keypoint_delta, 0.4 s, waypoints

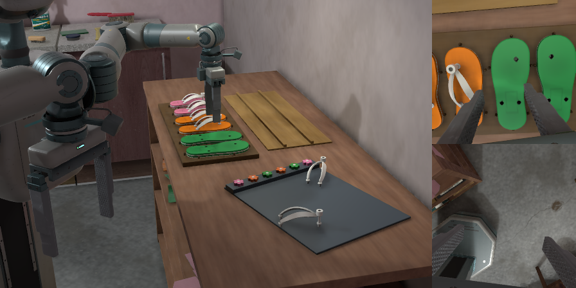R -242 503 866, 0 100 0, -49 0 -87, 128. L -29 653 1826, 0 100 0, 30 1 -95, 65. Base. Camera 753, -1 38 92, 100 3 0

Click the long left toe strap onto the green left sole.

R500500500 L557500343486500497513500503 B500500500
